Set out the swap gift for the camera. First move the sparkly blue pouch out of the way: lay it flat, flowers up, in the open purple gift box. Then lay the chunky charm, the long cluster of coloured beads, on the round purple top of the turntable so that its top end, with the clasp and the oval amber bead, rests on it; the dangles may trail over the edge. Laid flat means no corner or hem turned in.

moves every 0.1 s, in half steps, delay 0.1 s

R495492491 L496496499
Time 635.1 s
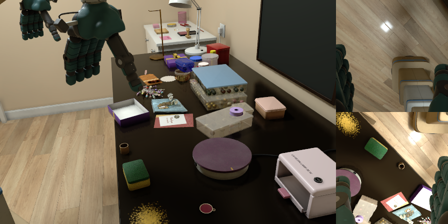C527 R457561422500600499417501556156t500404681i543593684m514593684r486593684l457593684e434464348 L348563592499600499583500444156t500597680i543407683m514407683r486407683l457407683e295524534

R498490500500498500500t500506500i500494500m500494500r500494500l500494500
R504486514500494500500t500511500i500489500m500489500r500489500l500489500
R511482533502490498500t500511500i500489500m500489500r500489500l500489500 L498498498
R516478552502486498500t500510499i500490500m500490500r500490500l500490500
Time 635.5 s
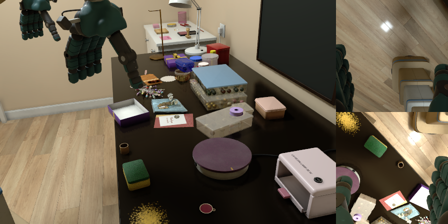C527 R459559426500600500415500553144t500413681i543583684m514583684r486583684l457583684e435481347 L348563592499600499583500444156t500597680i543407683m514407683r486407683l457407683e295524534

R519476568500484498500t500502499i500496500m500496500r500496500l500496500
R523472583502480498500t500502499i500497499m500497499r500497499l500497499
R527470593506478497500t500499500i500501500m500501500r500501500l500501500
R527468597508478497500t500508501i500498500m500498500r500498500l500498500
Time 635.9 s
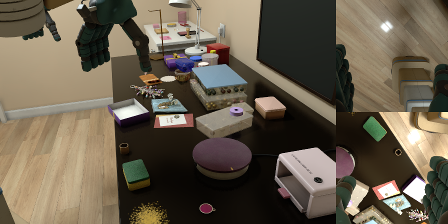C527 R465554443500600502409499541135t500417681i543578684m514578684r486578684l457578684e439510366 L348563592499600499583501444156t500597680i543407683m514407683r486407683l457407683e295524534

R527468595512478496500t500502500i500499500m500499500r500499500l500499500 L495496497
R527468595514478496500t500505501i500498500m500498500r500498500l500498500
R529468595513478494500t500513502i500494501m500494501r500494501l500494501
R529468595513478494500t500502500i500499500m500499500r500499500l500499500
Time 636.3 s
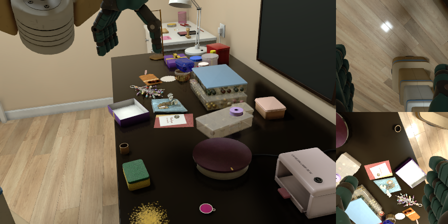C527 R471549461500600509404498527130t500421681i543577684m514577684r486577684l457577684e441517383 L348563592499600500583501444156t500597680i543407683m514407683r486407683l457407683e295524534

R529468595513476494500t500497499i500502500m500502500r500502500l500502500
R529468597511478492500t500494498i500503499m500503499r500503499l500503499
R529466597509478493500
R529466599503478493500
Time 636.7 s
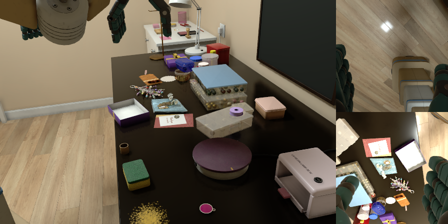C527 R478544482500599517401499510129t500421681i543577684m514577684r486577684l457577684e441519405 L348563592499600500583501444156t500597680i543407683m514407683r486407683l457407683e295524534

R529466597497478494500
R527468595493480493500
R524470589491482493500
R517474572493484493500
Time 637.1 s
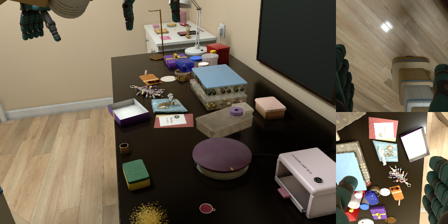C527 R486538505499599512400500492131t500420680i543577683m514577683r486577683l457577683e437504438 L348563592499600500583501444156t500597680i543407683m514407683r486407683l457407683e295524533

R512478553495488493500
R510482539497492494500
R510482537497492494500
R506482536496492490500
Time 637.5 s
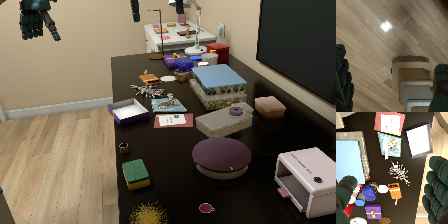C527 R490535515500600508401501484132t500420680i543577683m514577683r486577683l457577683e433489451 L348563592499600500583501444156t500597680i543407683m514407683r486407683l457407683e295525533

R501484532500492484500
R497488521501494484500
hold
hold
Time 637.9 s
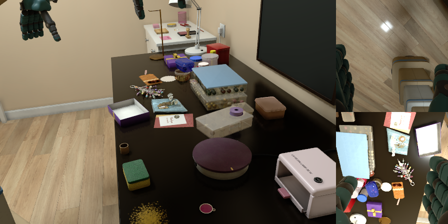C527 R491533521508599508403510479132t500420680i543577683m514577683r486577683l457577683e430485456 L348563592499600499583500444156t500597680i543407683m514407683r486407683l457407683e295525533

hold
hold
R491500493 L496500499
R491506493e492484513 L496506499e509496505
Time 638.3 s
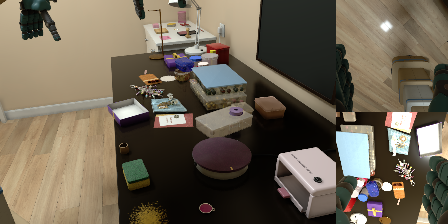C527 R491533521508599508403510479132t500420680i543577683m514577683r486577683l457577683e430485455 L348563592499600499583500444156t500597680i543407683m514407683r486407683l457407683e295525533

R489514494e492492513 L495514497e509506505
R489522494e492504513 L495522497e509514505
R491528493e494512511 L498530498e509520505
R491538491e494520511 L498538498e509528505
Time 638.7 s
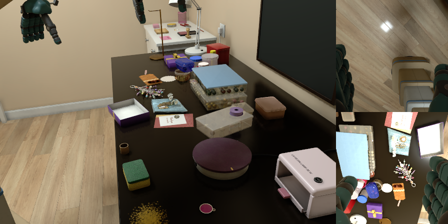C527 R491537521508599508403510479132t500420680i543577683m514577683r486577683l457577683e430488456 L348568592499600499583500444156t500597680i543407683m514407683r486407683l457407683e295528533

R491544491e494526511 L498544498e509532505
R491548491e494532511 L498548498e509534503
R491546493e494528511 L495546497e509534503
R491536493e494522513 L495538497e509530505
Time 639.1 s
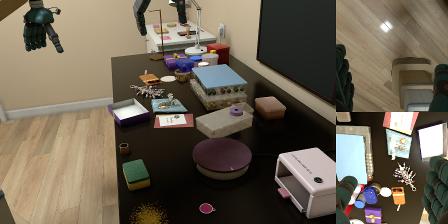C527 R491549521508599508403510479132t500420680i543577683m514577683r486577683l457577683e430502455 L348580592499600499583500444156t500597680i543407683m514407683r486407683l457407683e295540533

R491532493e494520513 L496534499e509528505
R493536493e494522513 L498536498e509528507
R493540493e494524513 L498538498e509530505
R493538493e496524513 L498538498e509530505
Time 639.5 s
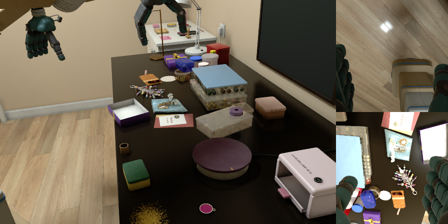C527 R491558521508599508403510479132t500420680i543577683m514577683r486577683l457577683e430511455 L348588592499600499583500444156t500597680i543407683m514407683r486407683l457407683e295549533

R493534493e496522513 L498534498e509530507
R491536493e496524513 L496538499e509532507
R491536495e496524513 L496540499e509532505
R493532495e496522513 L498536498e509530507
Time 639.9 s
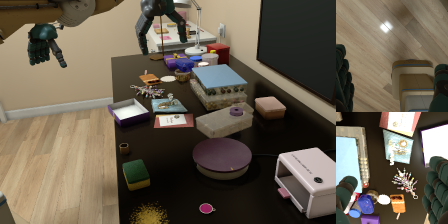C527 R491567521508599508403510479132t500420680i543577683m514577683r486577683l457577683e431521455 L348597592499600499583500444156t500597680i543407683m514407683r486407683l457407683e295558534

R493536495500500500500e496524513 L498540498e509532507
R493538495e496526513 L495544497498500500500e509532507
R493538495e496528513 L495546497e509534505
R493534495e498528512 L498544498498500500500e511532506
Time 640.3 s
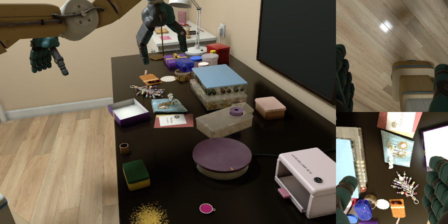C527 R491576521508599508403509479132t500420680i543577683m514577683r486577683l457577683e432531455 L348607592499600498583500444156t500597680i543407683m514407683r486407683l457407683e295567534

R493538495e498532512 L497548496e511536504
R493538495e498530512 L495548497498500500500e509536505
R493538495e498530512 L495552497e509536505
R495536497e498528512 L497548496498500502500e511534504
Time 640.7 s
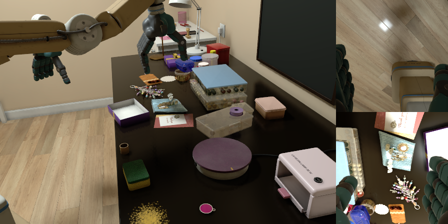C527 R491584521508599508403509479132t500420680i543577683m514577683r486577683l457577683e433542455 L348618592498600497583500444156t500597680i543407683m514407683r486407683l457407683e295577534

R495538497e498532512 L497550496e511536504
R493534497e500532512 L497546496e509536507
R493534497e500532512 L495548497498500500500e507536505
R495534495e500532512 L495548497e509534507
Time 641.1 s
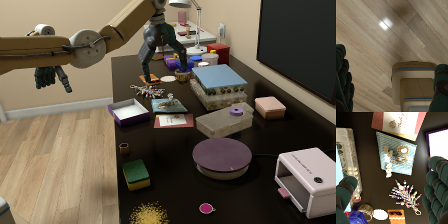C527 R491593521508599508403510479132t500420680i543577683m514577683r486577683l457577683e434552455 L348630591497600496583500444156t500597680i543407683m514407683r486407683l457407683e296587534

R495534495e500532512 L495548497498500500500e509534507
R495534497e500532512 L497548496498500502500e511534506
R495536497e500534512 L495552497498500502500e511536506
R495534497e500534512 L495552497498500500500e509538507
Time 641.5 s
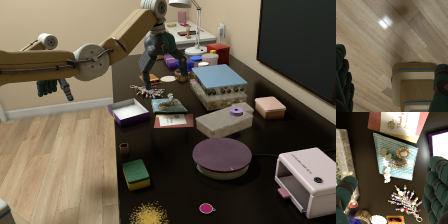C527 R491601521508599508403510479132t500420680i543577683m514577683r486577683l457577683e435562455 L347641591495600494583501444156t500597680i543407683m514407683r486407683l457407683e296597535

R495534497e502534512 L495552497498500500500e509538507
R495530497e502534512 L495550495496500501500e509538507
R495526497e502532514 L497542494e509538509
R496518499e502524514 L497530496498500502500e509530509
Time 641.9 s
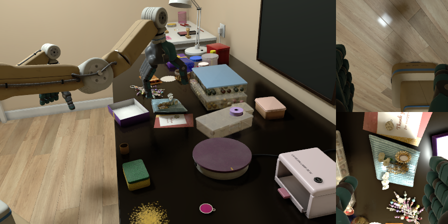C527 R491609521508599508403510479132t500420680i543577683m514577683r486577683l457577683e437573455 L347652590495600492583500444156t500597680i543407683m514407683r486407683l457407683e296607535

R496510499e498512512 L498518498e511514506
R495500497 L498508498
hold
hold
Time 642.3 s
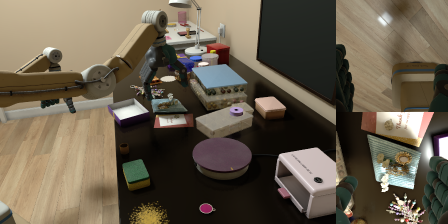C527 R490610521508599508403510479132t500420680i543577683m514577683r486577683l457577683e437575455 L347655590494599492583501444156t500597680i543407683m514407683r486407683l457407683e296610536

hold
hold
R498508500498502502500
R496520501497504505500
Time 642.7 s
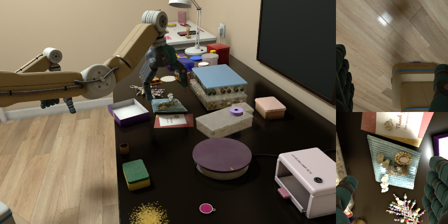C527 R491611521507599507402509480132t500420680i543577683m514577683r486577683l457577683e437575455 L347655590494599492583501444156t500597680i543407683m514407683r486407683l457407683e297610536

R496538503493504507500
R497550505491504509500
R494550503491504507500
R494540499495504505500
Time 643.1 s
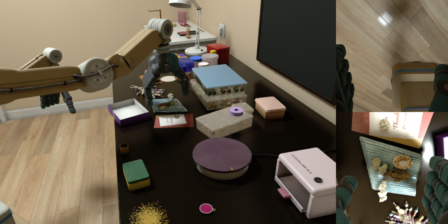C527 R491622522501600501402501483132t500420680i543577683m514577683r486577683l457577683e434569461 L347655590494599492583501444156t500597680i543407683m514407683r486407683l457407683e296610536

R493530497498502502500
R493524493
R491516493500500498500
R493510493
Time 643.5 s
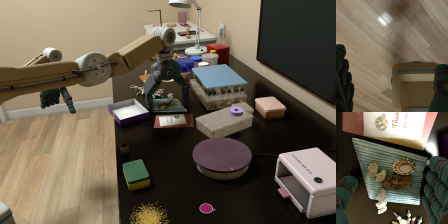C527 R491628522500600499401499483132t500420680i543577683m514577683r486577683l457577683e433568462 L347655590494599492583501444156t500597680i543407683m514407683r486407683l457407683e296611536

R491500493
hold
hold
hold
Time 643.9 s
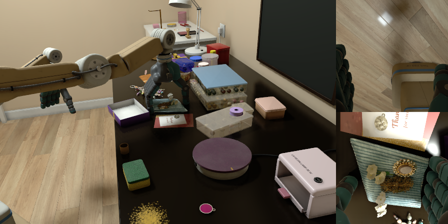C527 R491629522500600500401500483132t500420680i543577683m514577683r486577683l457577683e433569462 L347655590494599492583501444156t500597680i543407683m514407683r486407683l457407683e296610536

R493500493
R491502493
R489500492
R491500491i500499500m500499500
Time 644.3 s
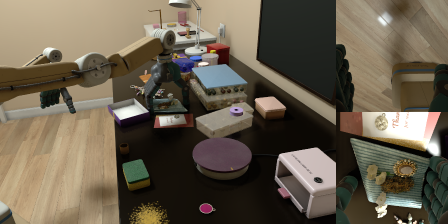C527 R491629522500600500401500483132t500420680i543577683m514577683r486577683l457577683e433568462 L347655590494599492583501444156t500597680i543407683m514407683r486407683l457407683e296610536

L498496498
Rt500501500
Rt500503500i500496500m500496500r500496500l500496500
Rt500509500i500491500m500491500r500491500l500491500
Rt500512500i500487500m500487500r500487500l500487500
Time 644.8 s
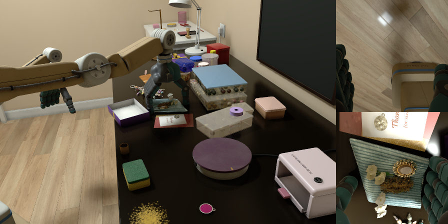C527 R491629522500600499401499483129t500421680i543575683m514575683r486575683l457575683e433568462 L347655590494599492583500444156t500597680i543407683m514407683r486407683l457407683e296610536

Rt500512500i500487500m500487500r500487500l500487500
Rt500512500i500487500m500487500r500487500l500487500
Rt500513500i500487500m500487500r500487500l500487500
Rt500513500i500487500m500487500r500487500l500487500
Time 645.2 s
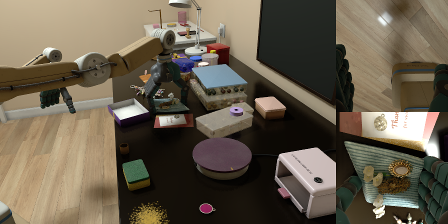C527 R491629522500600499401500484104t500431680i543562683m514562683r486562683l457562683e433568463 L347655590494599492583500444156t500597680i543407683m514407683r486407683l457407683e296610536

Rt500513500i500487500m500487500r500487500l500487500
Rt500513500i500487500m500487500r500487500l500487500
Rt500513500i500489500m500489500r500489500l500489500
Rt500513500i500495500m500495500r500495500l500495500
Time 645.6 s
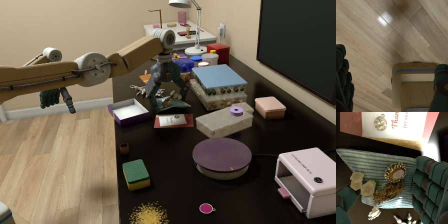C527 R491628522500600499401500484080t500442680i543548683m514548683r486548683l457548683e433568463 L347655590494599492583500444156t500597680i543407683m514407683r486407683l457407683e296610536

Rt500506500i500500501m500500501r500500501l500500501
Rt500503500i500498500m500498500r500498500l500498500
Rt500505500i500496500m500496500r500496500l500496500
Rt500507500i500495500m500495500r500495500l500495500
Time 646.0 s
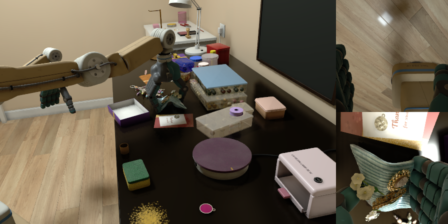C527 R491628522500600499401500484072t500448680i543546683m514546683r486546683l457546683e433568463 L347655590494599492583500444156t500597680i543407683m514407683r486407683l457407683e297610536

hold
Rt500507500i500496500m500496500r500496500l500496500
Rt500507500i500496500m500496500r500496500l500496500
Rt500507499i500495499m500495499r500495499l500495499
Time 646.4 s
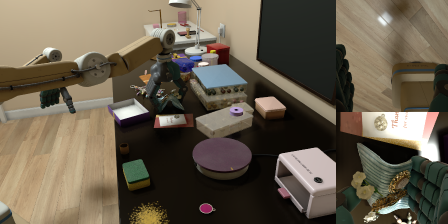C527 R491628522500600499401500484065t500451680i543542683m514542683r486542683l457542683e433568463 L347655590494599492583500444156t500597680i543407683m514407683r486407683l457407683e297610536

hold
Ri500496500m500496500r500496500l500496500
hold
R491502491t500502500
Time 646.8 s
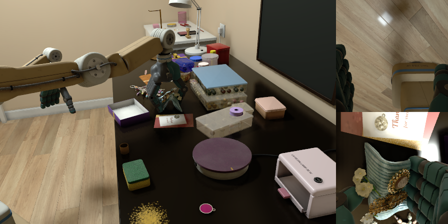C527 R491628522500600499401500484056t500456679i543538683m514538683r486538683l457538683e433568463 L347655590494599492583500444156t500597680i543407683m514407683r486407683l457407683e297610536

R493498493i500498500m500498500r500498500l500498500
R495494493
R495486493t500500501
R491478491
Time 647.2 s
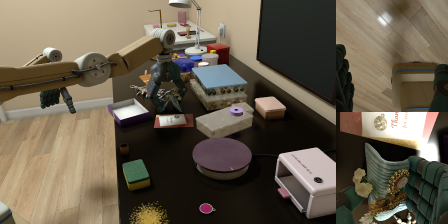C527 R491628522500600499401500484054t500457680i543537683m514537683r486537683l457537683e433568462 L347655590494599492583501444156t500597680i543407683m514407683r486407683l457407683e296610536

R489474492
R487468492504498497500
R482460491507494493500
R480454487507492491500
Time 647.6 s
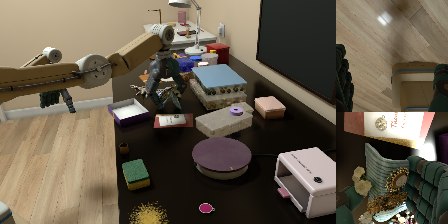C527 R490622522502600501402502482055t500456680i543536683m514536683r486536683l457536683e435574459 L347655590494599492583500444156t500597680i543407683m514407683r486407683l457407683e296610536

R478452489507492491500t500500499
R481458493507492495500
R485472494506494497500
R493484495 L498498498
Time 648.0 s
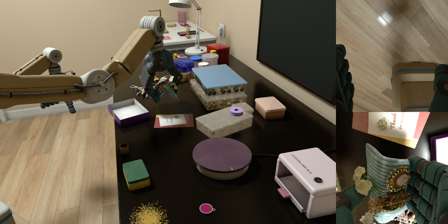C527 R487615521507600507403509477055t500456680i543536683m514536683r486536683l457536683e436580454 L347655590494599492583500444156t500597680i543407683m514407683r486407683l457407683e296610536

hold
R496496499
hold
hold
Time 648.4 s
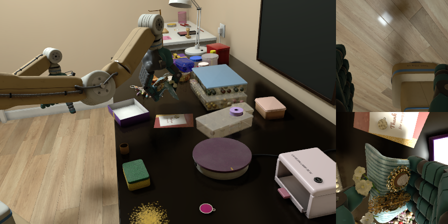C527 R487613520508599507403509476055t500455680i543536683m514536683r486536683l457536683e436580454 L347655590494599492583501444156t500597680i543407683m514407683r486407683l457407683e296610536

hold
R495494497
R493492497
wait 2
R495496497
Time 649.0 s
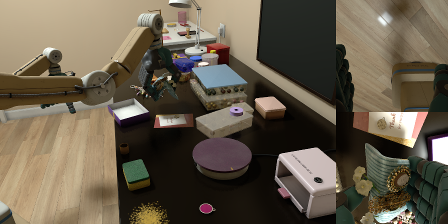C527 R486613520508599507403509476055t500455680i543536683m514536683r486536683l457536683e436580454 L347655590494599492583501444156t500597680i543407683m514407683r486407683l457407683e296610536

L498496498
R496498499 L498492498
Re492486511 L498486498e507480503
Re489480510 L498480498e506472501
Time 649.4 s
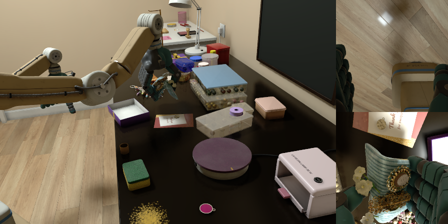C527 R486613520507599507403509476055t500455680i543536683m514536683r486536683l457536683e436580454 L347655590494599492583501444156t500597680i543407683m514407683r486407683l457407683e296610536

Re489476508 L498476498e508466501
Re489478508 L498476498e508464501
Re489474508 L498472498e508460501
R498498498e487470508 L498466498e508454501
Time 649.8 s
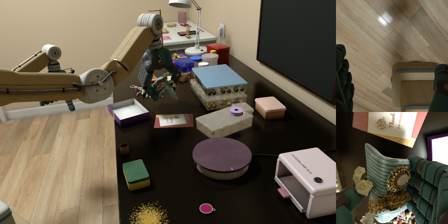C527 R486613520507599507403509476055t500455680i543536683m514536683r486536683l457536683e435577453 L347650590494599492583500444156t500597680i543407683m514407683r486407683l457407683e297604535

Re487466508 L498462498e508450501
Re485466506 L498460498e508448501
Re485464508 L498458498e508446501
Re485462508 L498458498e508444501
